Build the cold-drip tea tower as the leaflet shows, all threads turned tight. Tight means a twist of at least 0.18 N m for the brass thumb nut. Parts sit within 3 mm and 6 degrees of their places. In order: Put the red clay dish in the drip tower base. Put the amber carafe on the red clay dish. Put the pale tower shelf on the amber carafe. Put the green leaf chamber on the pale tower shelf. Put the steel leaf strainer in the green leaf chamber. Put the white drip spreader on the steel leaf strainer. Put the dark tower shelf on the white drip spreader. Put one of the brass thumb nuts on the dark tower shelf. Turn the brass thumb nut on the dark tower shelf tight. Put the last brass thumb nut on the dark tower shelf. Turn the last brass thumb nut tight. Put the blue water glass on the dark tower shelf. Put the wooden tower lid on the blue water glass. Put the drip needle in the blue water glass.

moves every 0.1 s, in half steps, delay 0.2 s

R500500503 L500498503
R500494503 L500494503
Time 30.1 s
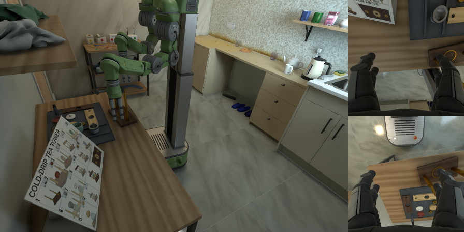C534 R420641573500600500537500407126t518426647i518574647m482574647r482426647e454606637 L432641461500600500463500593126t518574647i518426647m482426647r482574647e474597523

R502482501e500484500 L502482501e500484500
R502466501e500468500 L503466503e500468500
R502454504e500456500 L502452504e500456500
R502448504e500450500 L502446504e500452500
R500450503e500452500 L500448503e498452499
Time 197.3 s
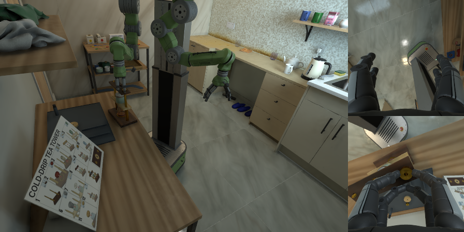C534 R429633508500600500520500402020t517482646i518519647m482505642r482494642e432598579 L575638505500600500401500484126t518574647i518426647m482426647r482574647e507587540

Rt501515494i498477491m500489494r500511494
Rt501505498i499492497m500496498r500504498
Rt500499500i500501500m500501500r500499500
Rt500499500i500501500m500501500r500499500
Rt500499500i500501500m500501500r500498500
R501498502t500498500i500502500m500502500r500498500
Rt500495500i500505500m500508501r500492501
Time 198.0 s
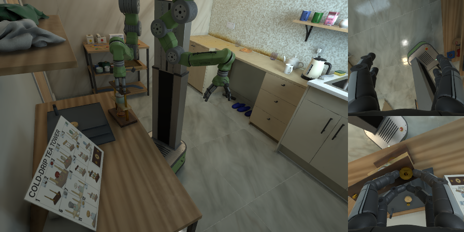C534 R429633507500600500519500402025t517480646i518521647m482507643r482492643e432598579 L575638505500600500401500484126t518574647i518426647m482426647r482574647e507587540

Rt501490500i500509500m500516503r500484503
Rt501493500i500506500m500517503r500484503
Rt501497500i500503500m500513503r500488503
Rm500508501r500493501
hold
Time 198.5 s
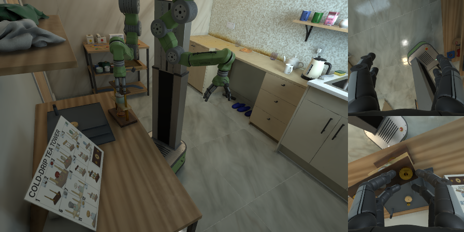C534 R429633508500600500519500402042t518471647i518529647m482524646r482476646e432598579 L575638505500600500401500484126t518574647i518426647m482426647r482574647e507587540

R501496502m500502500r500498500
R501478502
R498460501
R492446500
R478442496
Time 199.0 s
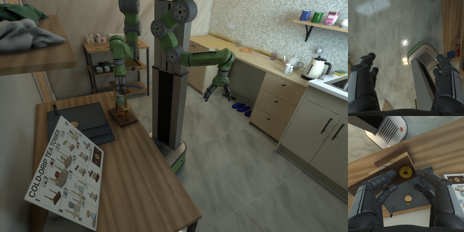C534 R429629507500600500519500402041t518472647i518529647m482527646r482473646e432594579 L575638505500600500401500484126t518574647i518426647m482426647r482574647e507587540

R456444490
R429452485500498500500
R408468484e480456474 Le500502500
R396484486501498502500
R391502496501496502500
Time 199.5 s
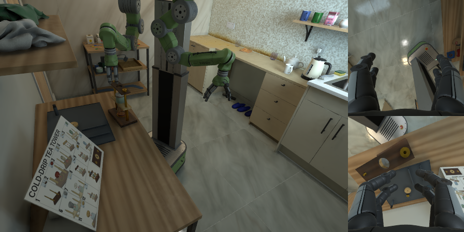C534 R415616504500600500520500402041t518472647i518529647m482527646r482473646e430580574 L575638505500600500401500484126t518574647i518426647m482426647r482574647e508587540

R391520506
R396532515498496501500
R401540524
R405546533499496502500
R409552540
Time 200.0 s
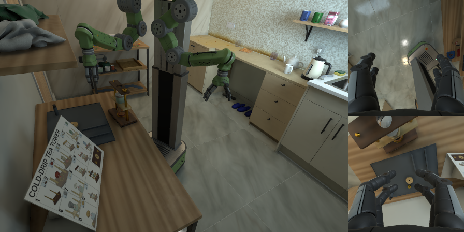C534 R386621506501600500523500403041t518472647i518529647m482527646r482473646e421582570 L575638505500600500401500484126t518574647i518426647m482426647r482574647e508587540

R416556547501496502500
R419556552
R422556555501496502500
R425556559
R426554562499496502500
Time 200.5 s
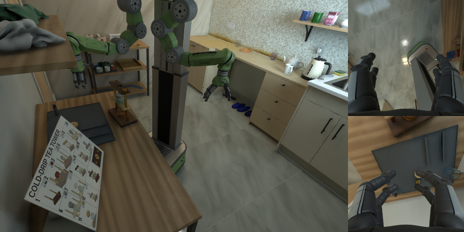C534 R363636518501600500526500404041t518472647i518529647m482527646r482473646e415588572 L575638505500600500401500484126t518574647i518426647m482426647r482574647e508587540

R427552564
R427550566501498502500
R428548568501496502500
R428546568
R428546568501496502500
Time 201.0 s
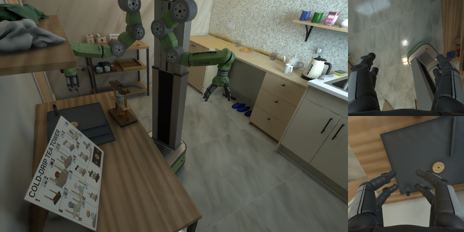C534 R343650535501600500529500404041t518472647i518529647m482527646r482473646e408592575 L575638505500600500401500484126t518574647i518426647m482426647r482574647e508587540

R428544568
R427544566501498502500
R434540560501498502500
R444534553
R461524538501498504500
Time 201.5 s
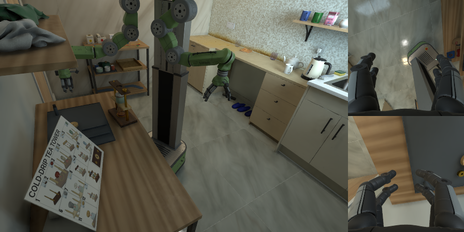C534 R324662552501600500532500405041t518472647i518529647m482527646r482473646e395592577 L574638505500600500401500484126t518574647i518426647m482426647r482574647e508587540

R474516526
R489508513
hold
hold
hold
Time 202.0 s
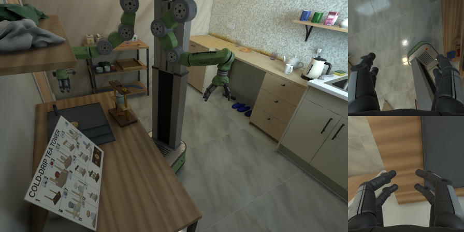C534 R317666559500600500533500405041t518472647i518529647m482527646r482473646e390591579 L574638505500600500401500484126t518574647i518426647m482426647r482574647e508587540

hold
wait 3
R504498501
hold
hold
hold
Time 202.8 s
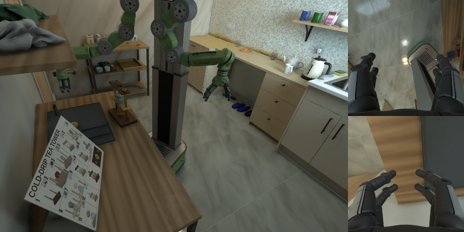C534 R317666558500600500533501405041t518472647i518529647m482527646r482473646e391591579 L574638505500600500401500484126t518574647i518426647m482426647r482574647e508587540

B503502504
B512509516
B525519531
B536528545
B542532552
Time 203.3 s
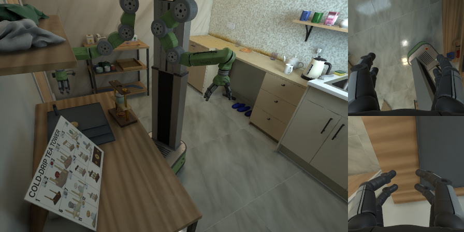C534 R319666547500600499537499407041t518472647i518529647m482527646r482473646e392591568 L578637506500600499402500480126t518574647i518426647m482426647r482574647e510587535

R503500485502500500500 B542533554
B538530548
B529523538
B517513522
hold
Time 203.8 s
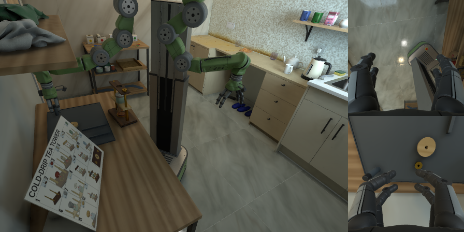C534 R332667487500600501553501415041t518472647i518529647m482527646r482473646e398591526 L594638493500600501407500463126t518574647i518426647m482426647r482574647e521587514

hold
hold
hold
hold
hold
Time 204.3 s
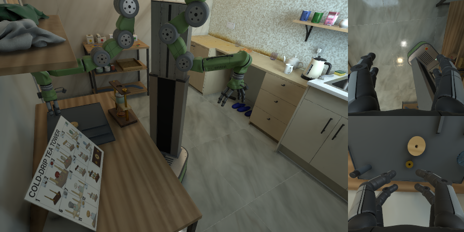C534 R332666488500600500554500416041t518472647i518529647m482527646r482473646e399591523 L594637497500600500408500461126t518574647i518426647m482426647r482574647e522587513

hold
hold
hold
hold
R500514498500498500500
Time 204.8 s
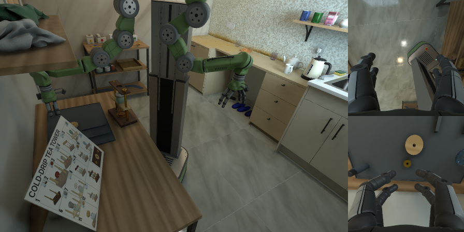C534 R333666486500600500554500416041t518472647i518529647m482527646r482473646e399591523 L595638495500600500408500462126t518574647i518426647m482426647r482574647e522587513

R500534490500496500500
R500554488500496500500
R500568492
R502568498
R502560502
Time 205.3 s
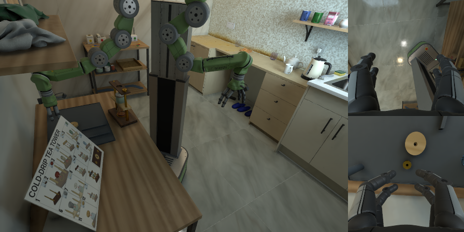C534 R332677484501600501556500417041t518472647i518529647m482527646r482473646e396591520 L595638495500600500408500462126t518574647i518426647m482426647r482574647e522587513

R500544504
R500532502 L502500502
R502524500
R502520500
R502510500
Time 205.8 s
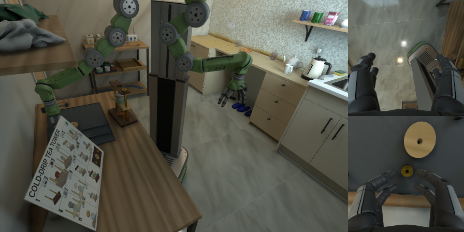C534 R332690484500600500556500417041t518472647i518529647m482527646r482473646e391590518 L595638495500600500408500461126t518574647i518426647m482426647r482574647e522587513

hold
hold
hold
hold
hold
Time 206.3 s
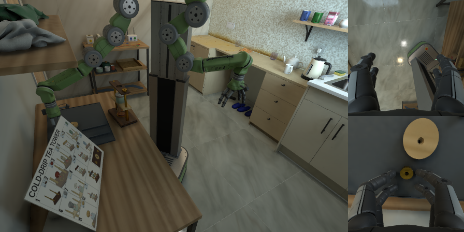C534 R332691484500600500556500417041t518472647i518529647m482527646r482473646e390590517 L595638495500600500408500462126t518574647i518426647m482426647r482574647e522587513

R500500500
hold
R502500502
hold
hold
hold
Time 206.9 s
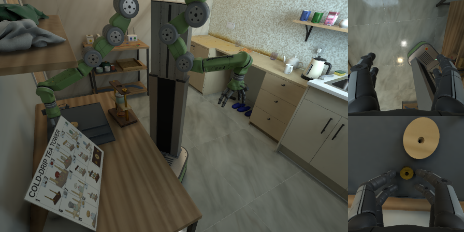C534 R332691484500600500556500417041t518472647i518529647m482527646r482473646e390590517 L595638495500600500408500462126t518574647i518426647m482426647r482574647e522587513

Rt500505500i500493499m500495500r500505500
Rt500511500i500488499m500489500r500510500
Rt500512500i500487499m500489500r500511500
Rt501503500i500499500m500499500r500501500
Rt501504498i500492498m500494498r500506498
Rt500510495i500483493m500487494r500513494
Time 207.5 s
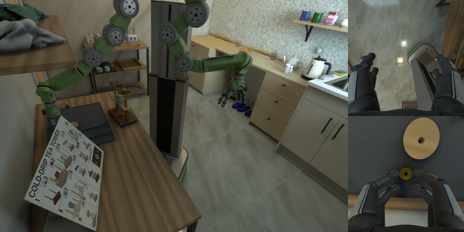C534 R332691484500600500556500417025t518480647i518521647m482518646r482482646e390590517 L595638495500600500408500462126t518574647i518426647m482426647r482574647e522587513

Rt500515493i500476490m500479491r500521491
Rm500484493r500516493
R502488500t500516494i500477491m500490496r500510496
R502468500m500492497r500508497
R502446508498496500500
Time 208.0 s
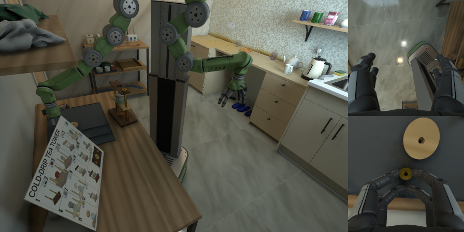C534 R332691484500600500556500417022t519481646i518519646m482506641r482494641e390590517 L595638495500600500408500462126t518574647i518426647m482426647r482574647e522587513

R503424520498492500500
R503412536500484500500
R504410548502476500500
R506418556502470500500
R504428562502466498500
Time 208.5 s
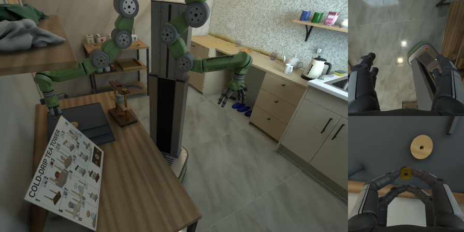C534 R333672490499600499565500424021t519481646i518519646m482506641r482494641e400593525 L595638495500600500408500462126t518574647i518426647m482426647r482574647e522587513

R504434564502464498500
R504438566500462500500
R504442568500462500500
R505444572502464498500
R507444572502464498500
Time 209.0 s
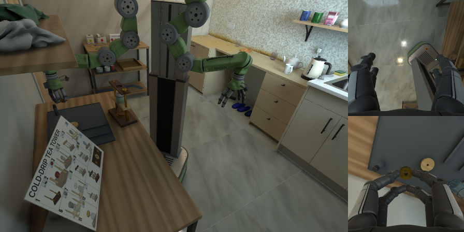C534 R334654507499600499586500449021t519481646i518519646m482506641r482494641e407592534 L595638495500600500408500462126t518574647i518426647m482426647r482574647e522587513

R507446574502462500500e513472524
R507448574502462500500i501477490
R505450576502464500500i501477490
R505452576502464500500i501477490
R507452578502464498500i501477491
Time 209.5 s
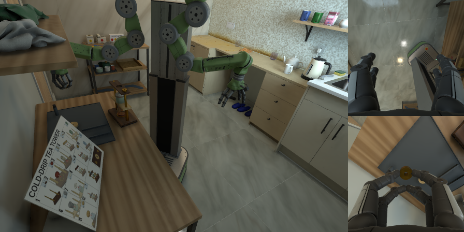C534 R335640527499600499598501480021t519481646i518519646m482506641r482494641e411586540 L595638495500600500408500462126t518574647i518426647m482426647r482574647e522587513

R507454578502464498500i502477491
R505456578502464500500i502477490
R507460578502464500500i502477490
R507460580502464500500i502477490
R507462582502464498500i502477490
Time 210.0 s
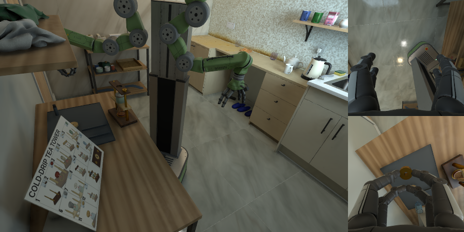C534 R336628547499600499599501514021t519481646i518519646m482506641r482494641e413579545 L595638495500600500408500462126t518574647i518426647m482426647r482574647e522587513

R505466586502464498500i502477490e491484522
R507472584500470500500i502477490e489494522
R505478578500478500500i502477490e491494522
R504484564502486500500i502477490
R504492546i502477490
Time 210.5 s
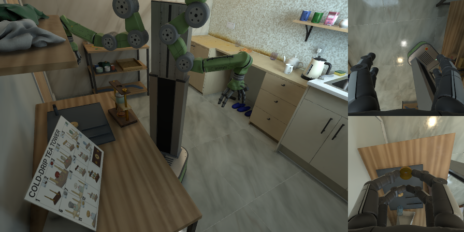C534 R338620569500600499591501541021t519481646i518519646m482506641r482494641e411575551 L595638495500600500408500461126t518574647i518426647m482426647r482574647e522587513

R505496526i502477490
R502498510i502477490
R502498502i502477490
Ri502477490
Ri503477490
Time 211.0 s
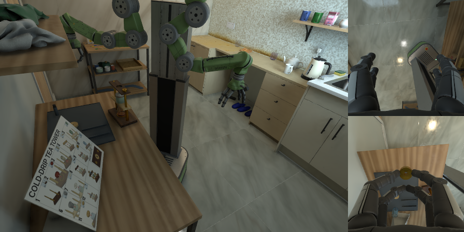C534 R338619576500600500590500544021t519481646i518519646m482506641r482494641e410573553 L595638495500600500408500462126t518574647i518426647m482426647r482574647e522587513

Ri503477490
Ri503477490
R500498498i503477490
Ri503477490
Ri503477490
R502500500i503477490
Ri503477490
Ri503477490 B501501500
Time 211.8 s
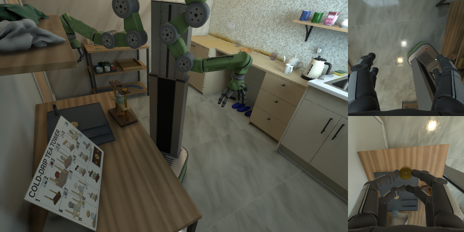C534 R338619576500600500590500544021t519481646i518519646m482506641r482494641e410574553 L595638495500600500408500462126t518574647i518426647m482426647r482574647e522587513

Ri503477490 B503504498
Ri503477490 B507511494
Ri503477490 B512519489
Ri503477490 B517527484
Ri504477490 B522535480
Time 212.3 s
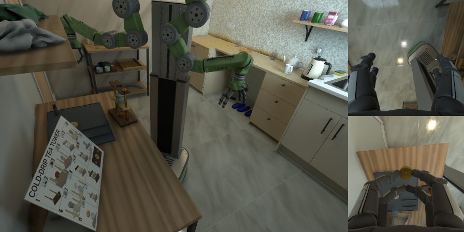C534 R341620576500600499591500542021t519481646i518519646m482506641r482494641e413574550 L596637490500600500407500463126t518574647i518426647m482426647r482574647e524587508

Ri504477490 B526541476
Ri504477490 B530546473
Ri504477490 B533550470
Ri504477490 B535553468
Ri504477490 B537556467
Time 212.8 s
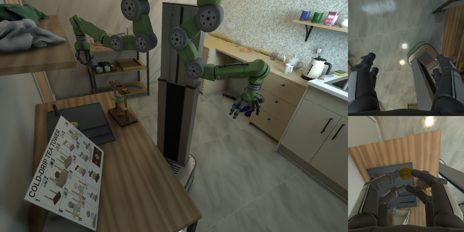C534 R361619567500600500594500534021t519481646i518519646m482506641r482494641e430574536 L608638458500600500404500472126t518574647i518426647m482426647r482574647e537587484

Ri504477490 B538558466
Ri504477490 B539558466
Ri504477490 B538557466
Ri504477490 B536555468
Ri504477490 B534553469
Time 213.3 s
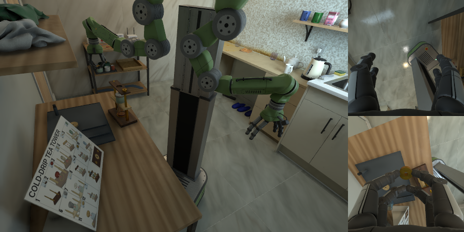C534 R386619552499600500598501521021t519481646i518519646m482506641r482494641e450574513 L616638413500600500401500484126t518574647i518426647m482426647r482574647e549587448

Ri504477490 B532548471
Ri504476490 B529543474
Rt499515495i504476490 B524537478
Ri505477490 B520531482
Ri505477490 B515524486
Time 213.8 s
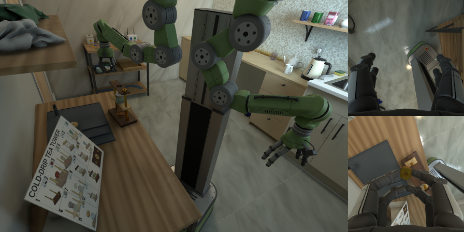C534 R405619538499600500599501511021t518481646i518518646m482506641r482494641e464574493 L620638376500600501400500495126t518574647i518426647m482426647r482574647e556587418

Rt500516494i505477490 B510517490
Ri505477490 B505509495
Ri505477490
Ri505477490
Ri505477490
